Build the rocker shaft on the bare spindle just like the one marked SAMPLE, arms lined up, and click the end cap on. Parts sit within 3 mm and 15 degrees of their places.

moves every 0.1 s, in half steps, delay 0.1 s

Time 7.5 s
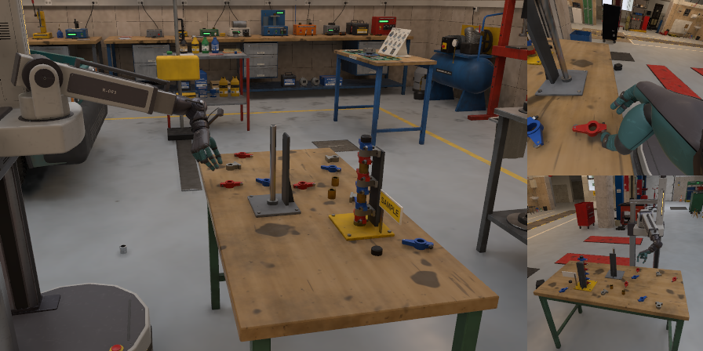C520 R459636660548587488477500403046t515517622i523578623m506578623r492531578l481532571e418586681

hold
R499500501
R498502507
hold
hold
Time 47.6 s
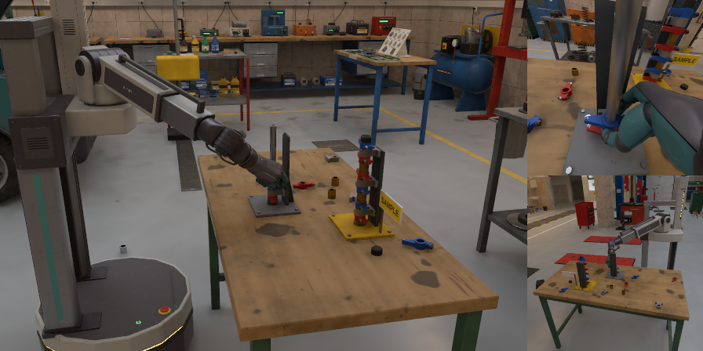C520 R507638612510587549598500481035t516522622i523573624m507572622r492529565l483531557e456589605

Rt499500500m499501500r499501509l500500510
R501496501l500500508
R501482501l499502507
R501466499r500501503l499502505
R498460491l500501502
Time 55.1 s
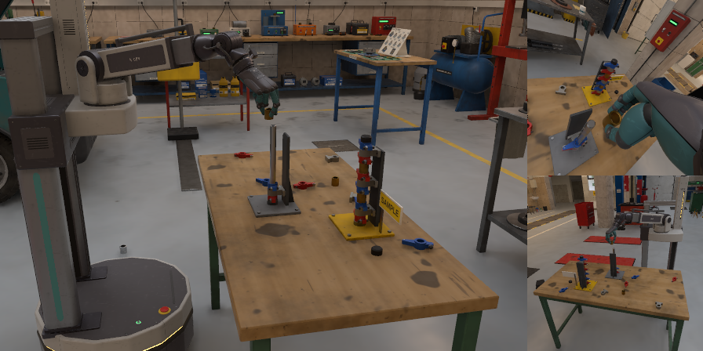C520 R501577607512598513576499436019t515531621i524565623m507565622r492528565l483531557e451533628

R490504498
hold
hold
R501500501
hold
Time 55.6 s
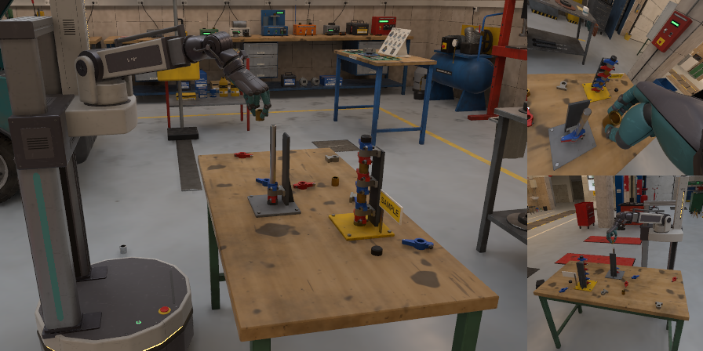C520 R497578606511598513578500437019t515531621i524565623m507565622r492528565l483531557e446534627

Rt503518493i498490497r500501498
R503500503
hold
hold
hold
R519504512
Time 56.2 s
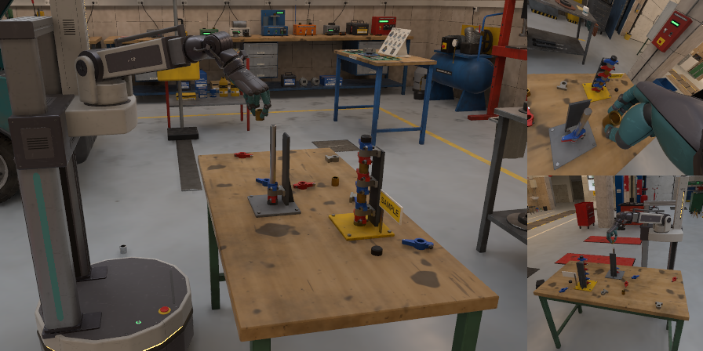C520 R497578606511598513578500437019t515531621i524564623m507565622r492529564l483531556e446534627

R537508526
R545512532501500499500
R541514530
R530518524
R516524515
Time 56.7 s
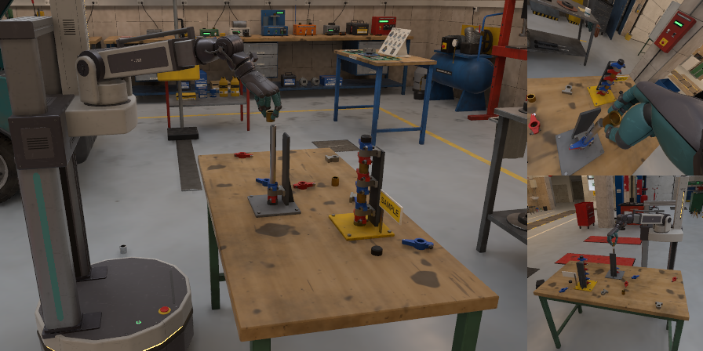C520 R505581612512598514578500437019t515531621i524564623m507565622r492529564l483531556e453535631

R507524507
R504522502
R503526500
R501530501504500499500
R500534500512500492500
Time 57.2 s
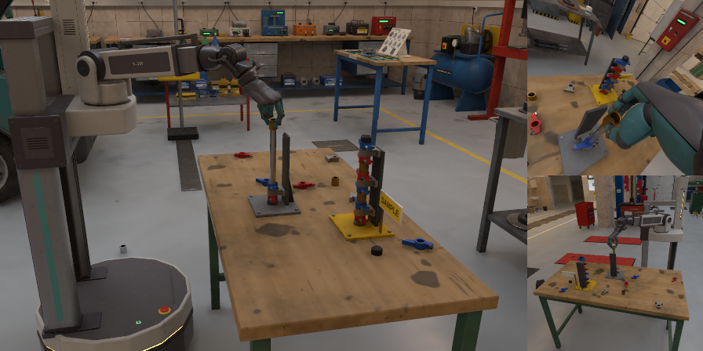C520 R507588614512598515578500437019t515531621i524564623m507565622r492529564l483531556e455541632

R499538499518500487500
R499538496521500484500
R499540496522500483500
R499550499515500486500
R500562500
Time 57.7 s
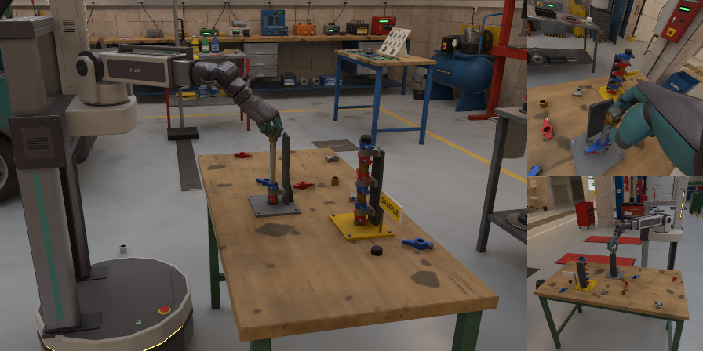C520 R507598613524592530578500437019t516531621i524565623m506565622r492529564l483531556e450551626

R500574500
R501584501
R503588500
R503584500
R500574500
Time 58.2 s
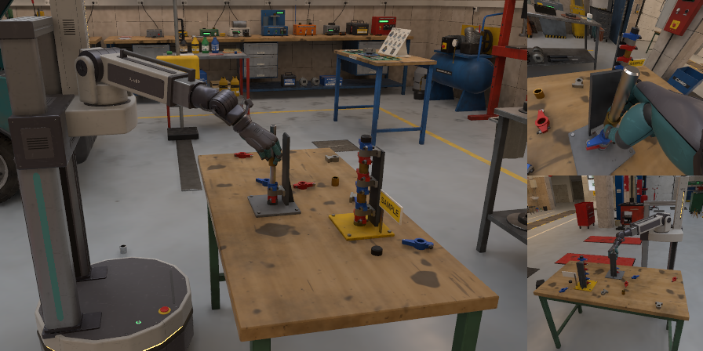C520 R507619613526591531578500437019t516531621i524565623m506565622r492529564l483531556e449568625

R500560500
R501544499
R503530500
R501514501
hold
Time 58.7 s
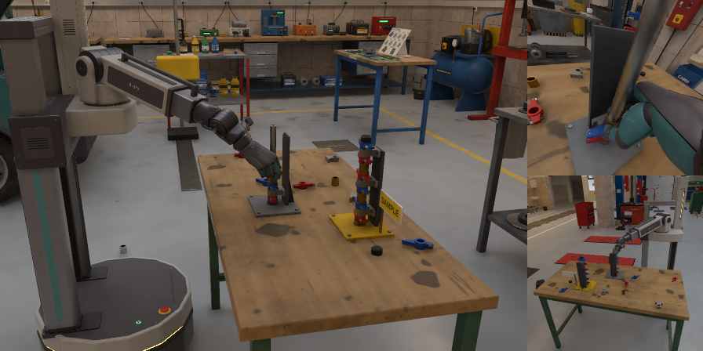C520 R507632614526591531578500437019t516531621i524565622m506564622r492529564l483531556e450580625

hold
Rt500514495i498492498m500494498
Rt500505499i499497500m500498500r500500499
Rt500499500i500501500m500501500r500500499
Rr499500500
Rm500501500r499500500
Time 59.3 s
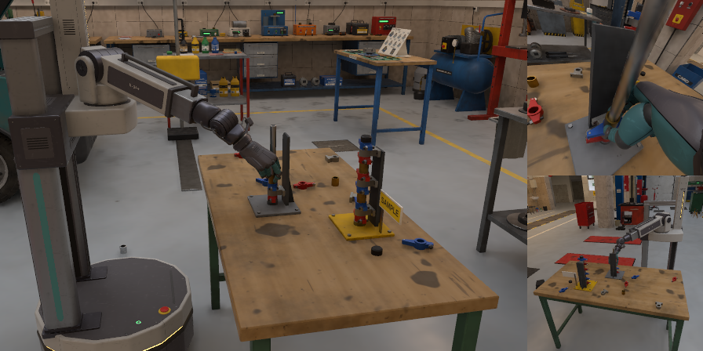C520 R506632614526592531578500437022t516529622i524566623m506566622r492529564l483531556e450581625

Rt500499500i500501500m500501500r500500499
Rt500497500i500503500m500503500r500500499
Rt500496500i500504500m500504500
Ri500502500m500503500r500500501l500500502
Rt499498500i500501500r500500505l500500506
R503498500i499501500r499501509l500500509
R503482500t499499500m500501501l500501509
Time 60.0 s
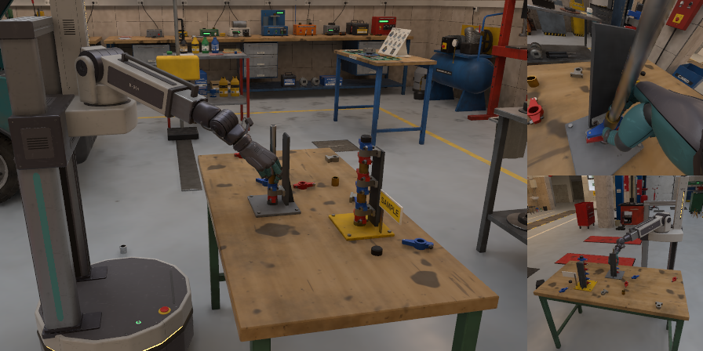C520 R506632614525591531578500437030t516525622i524570623m507570622r492528566l483531559e450581625

R500466500l500501505
R492462494i500501500r500501503l500501504
R485464484r500501503
R470468468
R457470456r500501502l500501502
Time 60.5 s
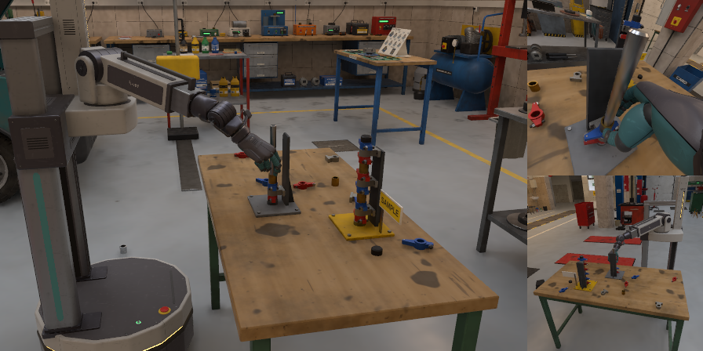C520 R505624612525592531578500437032t515524622i524571623m507571623r491530576l482532568e448575624

R453480467501494499500l500501502
R458492490501484499500
R462504521500472500500
R464514552501460501500l500500501
R467520582499446501500
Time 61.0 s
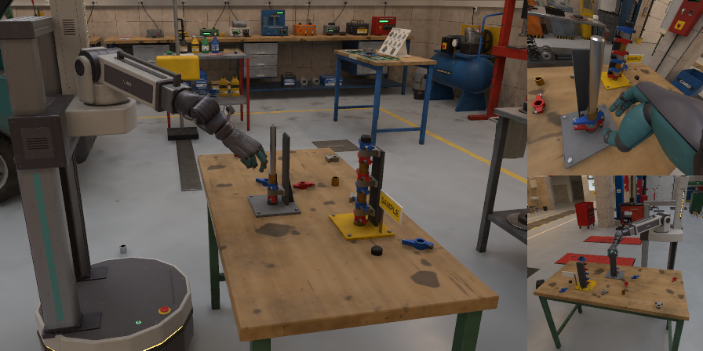C520 R493620607523591534585499447032t515524622i524572623m507571623r491531578l482533570e438571618

R474524605499434501500
R491528620496428501500
R509530622496430501500
R527534609496436501500
R537534591496442501500
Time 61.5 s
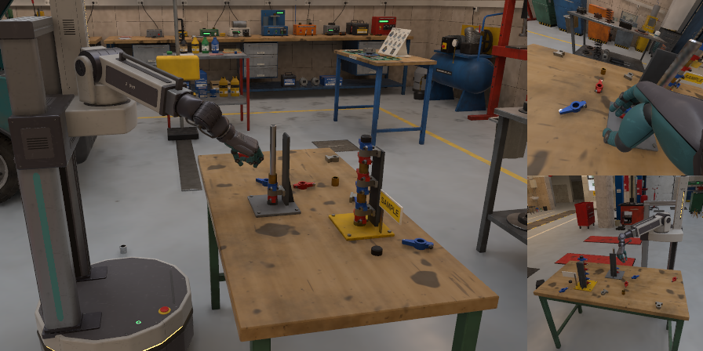C520 R487627634500593538600500501032t515524622i524572623m507571623r491531579l482532570e440576626

R537530567497456500500
R531524545499470499500
R531526534499472499500
R533526530499474499500
R523516519500484500500
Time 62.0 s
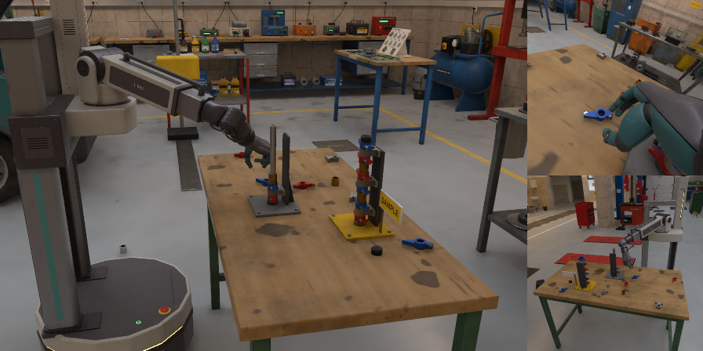C520 R495634651487594532592500539032t515524622i524572623m507571623r491531579l482532570e456582631

R510506507500494500500
hold
R500500500
hold
hold
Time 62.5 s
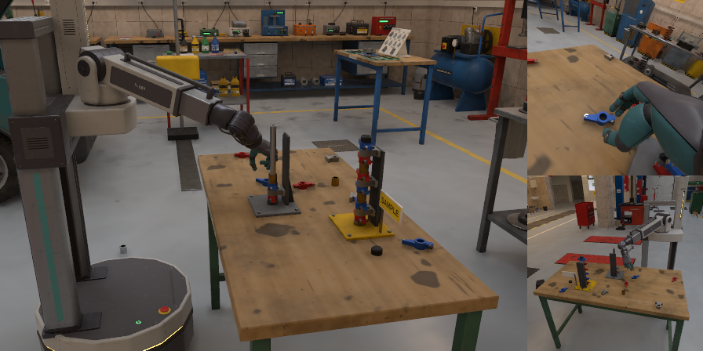C520 R498636653485594531589500546032t515524622i524572623m507571623r491531579l482532570e461584632

hold
R501500499
hold
R503500500
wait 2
R508514512t500496500i500504500m500504500
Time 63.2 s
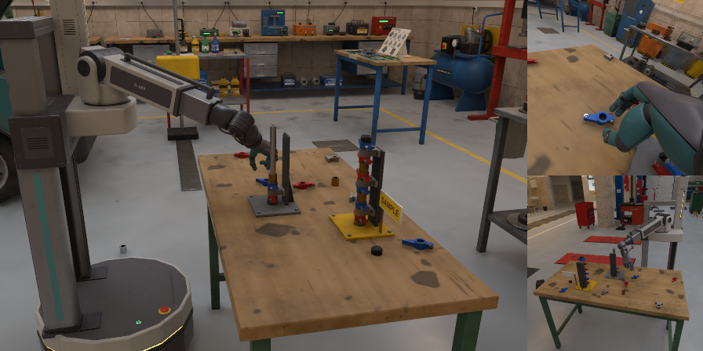C520 R498636653485594531589500545032t515524622i524572623m507571623r491531579l482532570e461584632

R515528525500502500500t500493500i500506500m500507500
R520538533
R521544535500504500500i500503500
R516546529
R509544519
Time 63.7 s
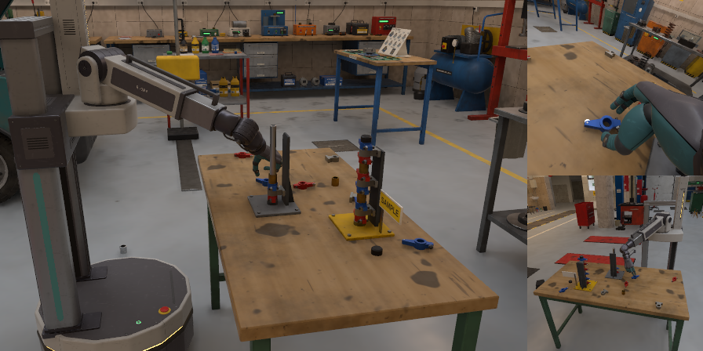C520 R502645660485594531590500544045t515517622i524578623m507578623r491531579l482532570e464590637

R505536509
R501530504
R500516500
hold
hold
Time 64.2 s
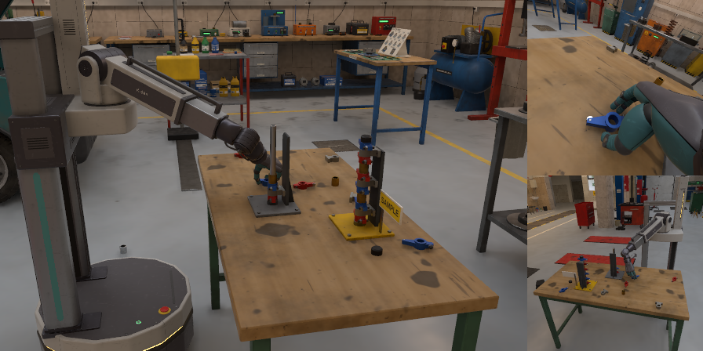C520 R502653662485594531590500544046t515517622i524578623m507578623r491531579l482532570e465597639

hold
Rt500504500i500497500m500496500
Rt500508500i500493500m500493500
Rt500510500i500490500m500490500
Rt500510500i500489500m500489500
Rt500509500i500491500m500494500
Rt500499500i500501500m500498499
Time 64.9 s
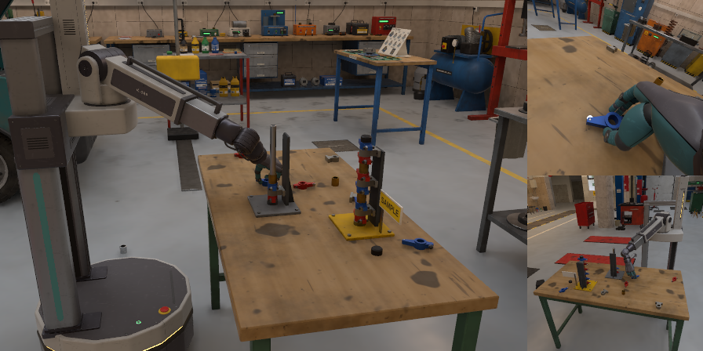C520 R502653661485594531590500544028t515526622i524568623m507569623r491531579l482532570e465597639

Rt501507497i499498499m499495497r500500498l501500499
Rt501516494i499493498m499491496r500499496l501499496
Rt502521492i499490497m499489496l502499496
Rt501519493i499491498r500499496l502499496
R501488501t501519493i498491498m500488496r500499496l501499496
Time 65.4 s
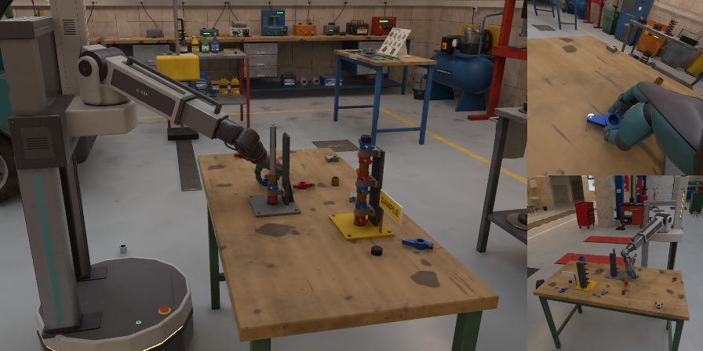C520 R502653661485594531590500544024t516527621i524566622m506568623r492531576l483532567e465597639

R501468501t501519494r500499496l501499496
R500450497500502500500r500499496l501499496
R498442491500504500500i499491498r500499496l501500496
R496450487501506501500r500499496
R494462481501510501500t500519493r500499496l500500498
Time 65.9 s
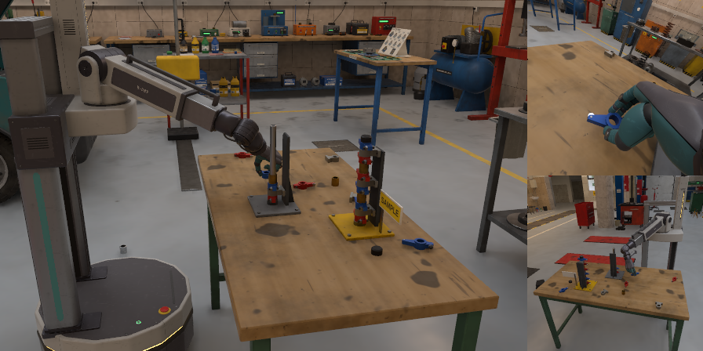C520 R502643661486594531591500542024t516527621i523566623m506568623r492529570l484530560e464590639

R490462471501514501500r500499496l500500498
R481450458501520501500
R473436446501524501500r500500497l500501499
R466420436500528500500
R466412431500528500500
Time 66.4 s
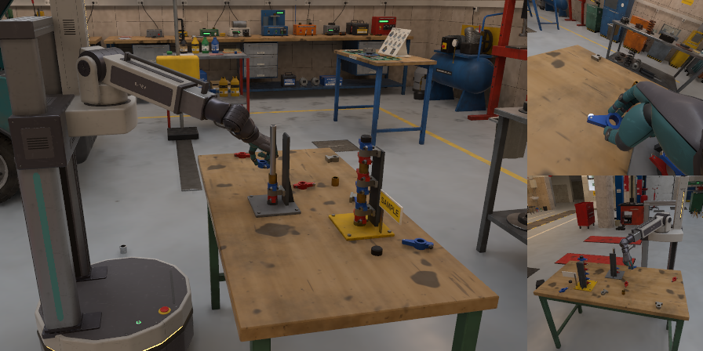C520 R498630651490594534596500528024t515528621i524565623m506568623r492528566l483531557e455578634

R466410428500528500500r500501498
R471410427499526501500
R478408425499526501500
R488410424499528501500
R496410422499530501500
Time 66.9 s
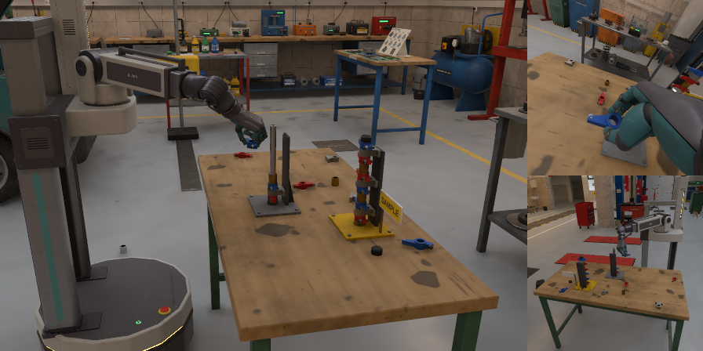C520 R489606632499594535600500502024t515528621i524565622m506568623r492529564l483531556e442558624

R508414422499528501500
R519418423500528500500
R525432433500526500500
R525448447500522500500
R520468468500514500500
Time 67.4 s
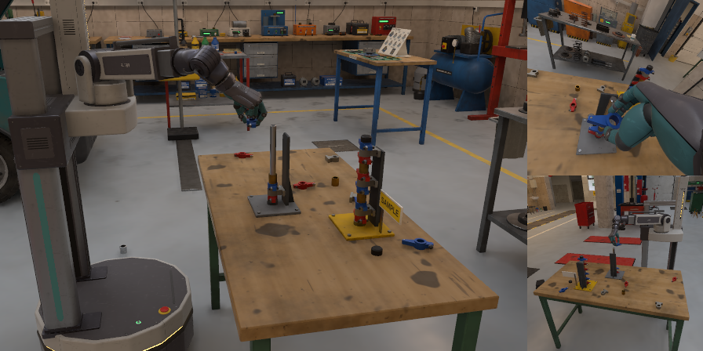C520 R491584612508594534597500476024t515528621i524565622m506568623r492529564l483531556e441540614

R512488486
R506498497497502500500
hold
hold
R522500509500496500500
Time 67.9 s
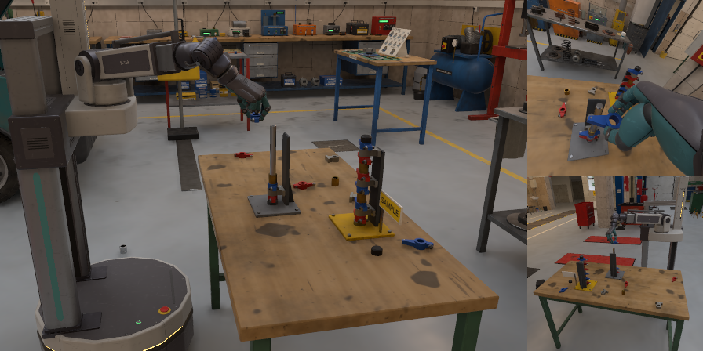C520 R494580607510594532595500470024t515528621i524565622m506568623r492529564l483531556e442537612

R545502516499490501500
R560504521497488500500
R560506524497488500500
R540514523499492501500
R522522521500496500500
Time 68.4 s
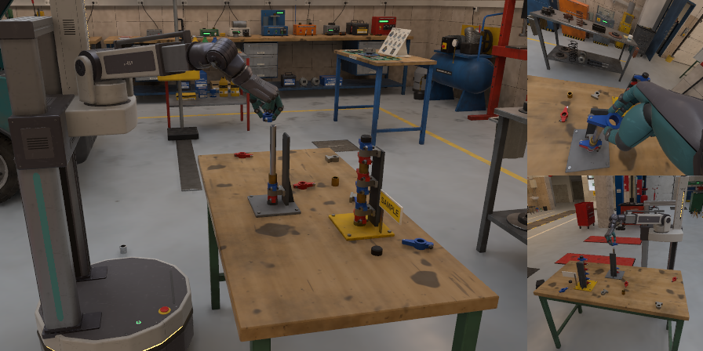C520 R504580611507595532597500477024t515528621i524565622m506568623r492529564l483531556e453537612

R508526512
R503524506
R503524503
R501528501
R501536499507500499500
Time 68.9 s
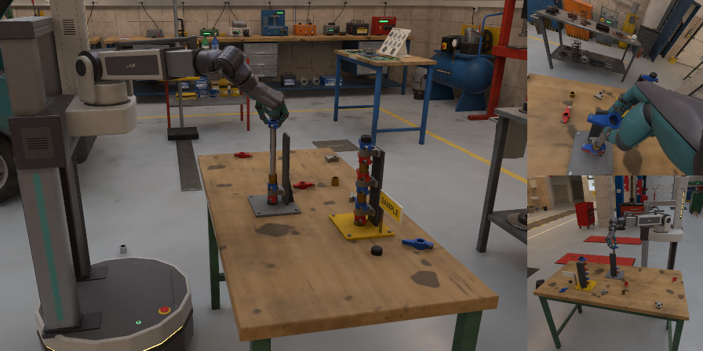C520 R507587614507595532598500479024t515528621i524565622m506568623r492529564l483531556e455542614

R502540496517500495500
R500546494524500494500
R500550494526500495500
R502560496517500498500
R503568497
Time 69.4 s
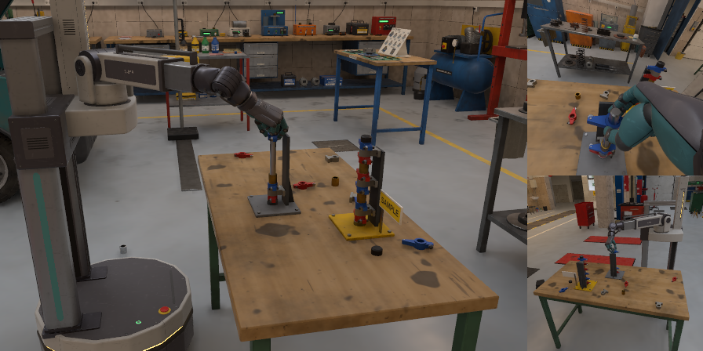C520 R507598614510588546598500479024t515527621i524566623m506568623r492529564l483531556e455555608

R501580499
R501584499
R501578499
R501566499
R501546499
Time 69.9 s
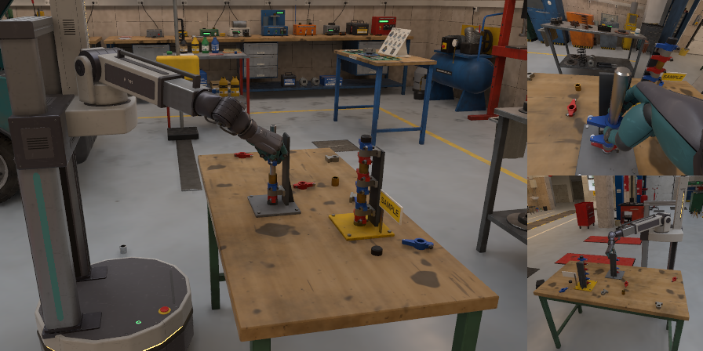C520 R507618614510587549598500479024t515527621i524565623m506567622r492529564l483531556e455572607

R501532499
R501516499
hold
hold
Rt500510497i499496499m500495498
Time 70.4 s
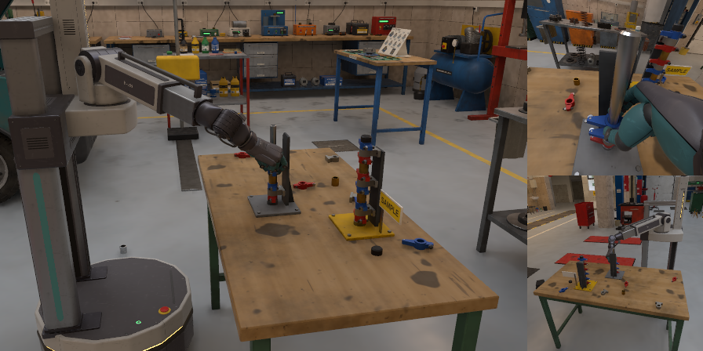C520 R507625614510587548598500479024t516527621i524565623m506567622r492529564l483531556e455578607

Rt499500500i500499500m499500500r500500499
Rt500499500i500501500m500501500r500500499
Rr499500500
R501500501t500500499i500501500m500501500r499500500
Rt500499500i500501500m500501500r500500499
Rt500498500i500503500m500503500r500500499
Rt500498500i500502500
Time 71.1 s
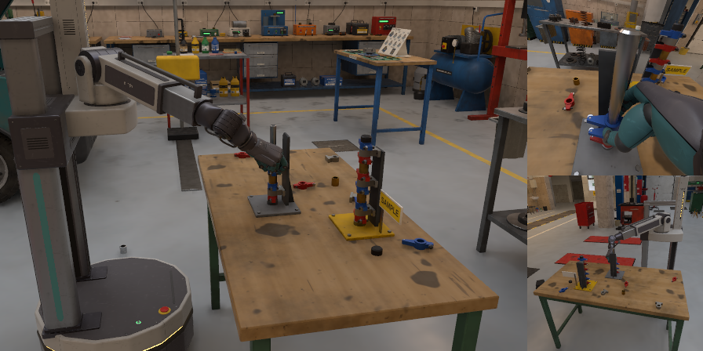C520 R507625613510587548598500479030t516524621i524568623m506569623r492529565l483531556e455578607

Ri500502500r500500503l500500502
Ri499502500l500499506
R501490501m501501500r500502509l500500509
R501474501l500500505
R500464497i500501500r499501506l499502508
R498464489t499500501r499501504l499501506
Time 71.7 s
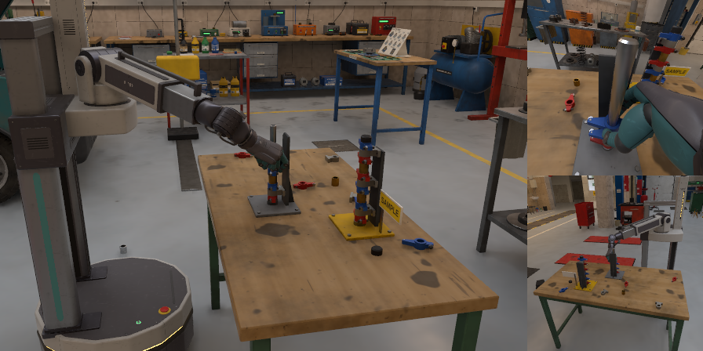C520 R507622614510587548598500479034t516523621i524572623m506572623r492530573l483531564e455576607

R493466471l500501505
R487470450
R488474440
R499480446500502500500
R526488463497504500500
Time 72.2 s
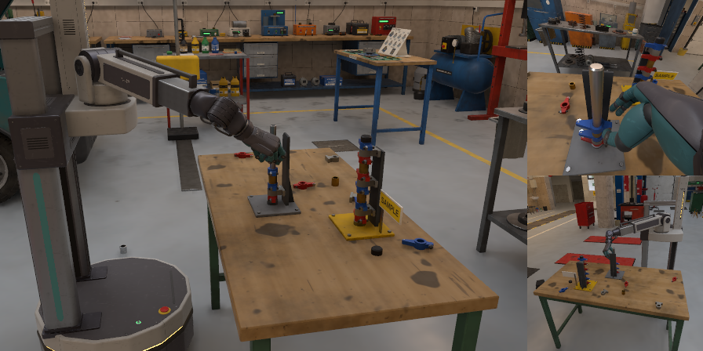C520 R504614604510587548598500479035t515523622i524572623m507572623r491531578l482532570e453569598

R557498480494506503500
R585502492491512502500
R606504497489518502500
R617506506487526504500
R618510519488532505500
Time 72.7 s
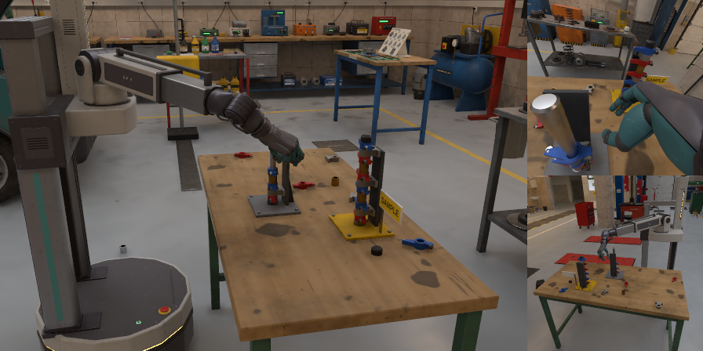C520 R521613598513590543596500471035t515523622i524573623m507572623r491531578l482532570e467567596

R610512532490538504500
R592516541491540502500
R569516543493536501500
R544514536494526500500
R530516532497524500500
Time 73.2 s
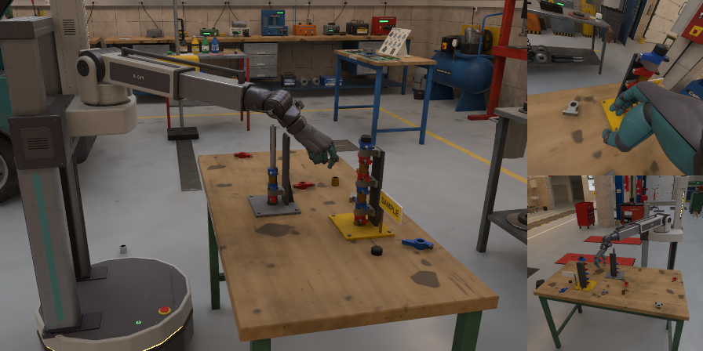C520 R547616604520593530582501443035t515523622i524573623m507573623r491531578l482532570e490568613

R530522538499528501500
R533536551500536500500
R535554568501548499500
R532570576502554496500
R525580578502554493500
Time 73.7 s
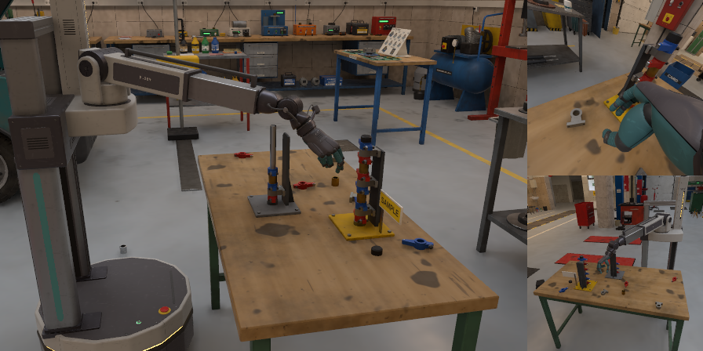C520 R556625616529593523560501420035t515523622i524573623m507573623r491531578l482532570e499575632

R516578567502546493500
R508564550503534494500
R503542530502522496500
hold
R500504503
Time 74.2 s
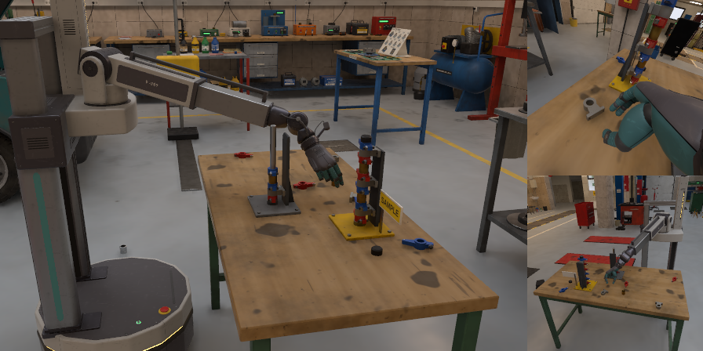C520 R560642631541591512528500404035t515523622i524573623m507573623r491531578l482532570e505591654

hold
hold
B503497500
B511489500
B521479501
R507508496 B524475501
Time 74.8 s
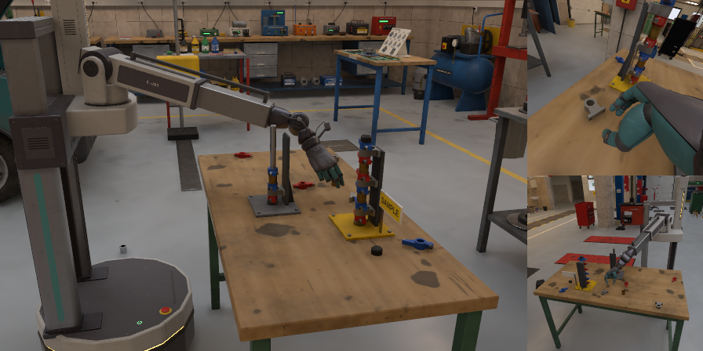C520 R562641630541591511527499404035t515523622i524573623m507573623r491531578l482532570e508592654

B520479501
B510489500
hold
hold
hold
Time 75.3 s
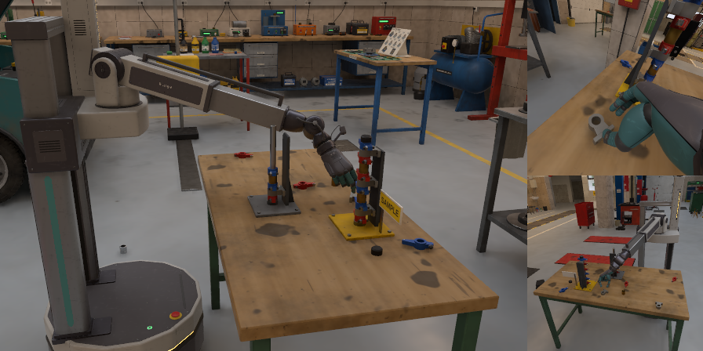C520 R572643624540591511527500404035t515523622i524573623m507573623r491531578l482532570e517592648

hold
hold
hold
hold
R521510502t500496500i500503500m500503500
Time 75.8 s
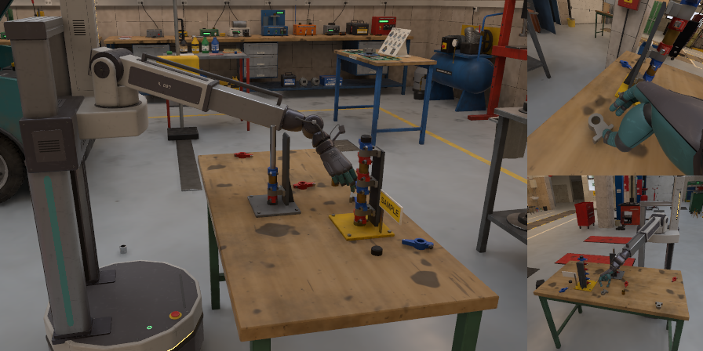C520 R572642624541591511527500404035t515523622i524573623m507573623r491531578l482532570e517592647

R541520503t500493500i500506500m500507500
R545532505500502500500i500506500
R534540504
R520540504
R508534500
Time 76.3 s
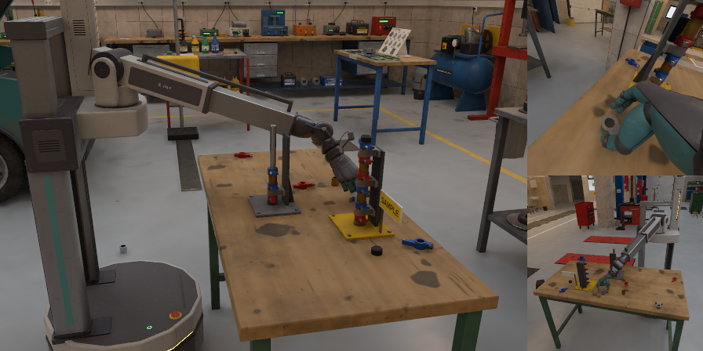C520 R581650625541591511527500404048t515516622i524579623m507579623r491531578l482532570e526597648

R501520499
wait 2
Rm499500501
Rt500503500i500498500m499499501
Rt500507500i500495500m499496501
Rt500510500i500492500m499492500
